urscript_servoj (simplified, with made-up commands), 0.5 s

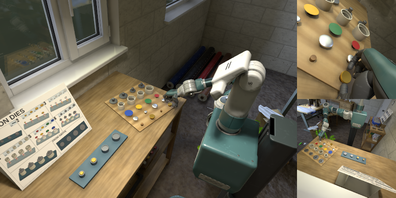R joints 76 105 -103 125 -138 43 -118, 372 -434 20, 0 -1 -100, 94 -33 0, 21, tips 17 21 107, 17 72 108, 6 43 74, -9 40 66, -21 39 59. Torso joints 636. Base. Camera 118 525 889, 30 -70 -65, -90 -44 6
servoj([1.3269, 1.8354, -1.7943, 2.1738, -2.4148, 0.7492, -2.0560])
rq_move(199)
set_thumb([0.017, 0.021, 0.107])
set_index([0.017, 0.072, 0.108])
set_middle([0.006, 0.043, 0.074])
set_ring([-0.009, 0.040, 0.066])
set_little([-0.021, 0.039, 0.059])
set_torso([0.636])
set_base([0.000, 0.000, 0.0000])

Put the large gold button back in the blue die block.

servoj([1.3263, 1.8350, -1.7954, 2.1729, -2.4158, 0.7482, -2.0547])
rq_move(225)
set_thumb([0.018, 0.026, 0.107])
set_index([0.018, 0.062, 0.108])
set_ring([-0.010, 0.040, 0.066])
set_base([0.000, 0.000, -0.0002])
